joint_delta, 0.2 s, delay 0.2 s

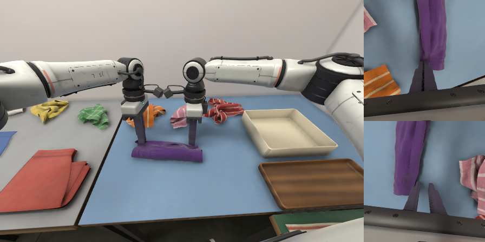R joints 97 33 -99 89 104 -88 -17, 468 -148 29, -14 4 -99, 94 -30 -14, 22. L joints 102 1 -115 53 -58 90 -61, 513 41 30, -22 7 -97, -93 29 23, 3. Torso joints 212. Base. Head -15 42. Camera 151 -22 428, 72 -19 -67, -26 -97 0

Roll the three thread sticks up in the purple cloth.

R515505504528488502529540 L500500500500500500500501 B500500500 E500500
